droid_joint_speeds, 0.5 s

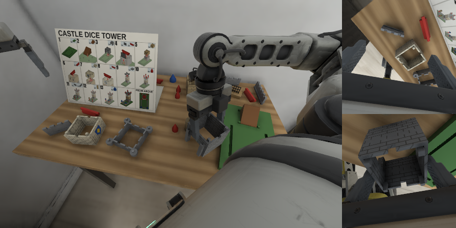R joints 81 78 -79 140 -75 99 64, 227 -262 111, -28 2 -96, -2 -100 -1, 88. L joints 108 7 -108 35 113 -96 26, 599 130 220, 0 0 -100, 0 -100 0, 110. Torso joints 352. Base. Head -34 49. Camera 105 -44 423, 55 -37 -75, -56 -83 0

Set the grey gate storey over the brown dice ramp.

[0.01, 0.70, 0.15, -0.16, -0.16, 0.30, -1.57, 0.30, 0.00, 0.00, 0.00, 0.00, 0.00, 0.00, 0.00, 0.00, 0.000, 0.000, 0.000, 0.000, 0.00, 0.00]
